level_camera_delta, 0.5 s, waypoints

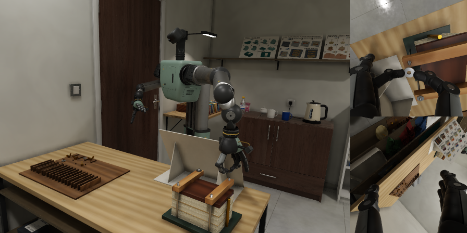R -274 391 1821, 7 56 -83, 59 -69 -42, 126, tips 0 -76 145, 23 74 147, 0 74 147, -23 74 147. L 226 404 902, 4 100 2, -82 4 -58, 16, tips 0 19 129, 23 -78 145, 0 -15 131, -23 -83 144. Base. Camera 592, 1 21 98, 100 -4 0

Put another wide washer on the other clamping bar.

R500500500t500500500i500499500m500500500r500500500 L505524495500500500485t500497499i500500500m500506497r500496497 B500500500
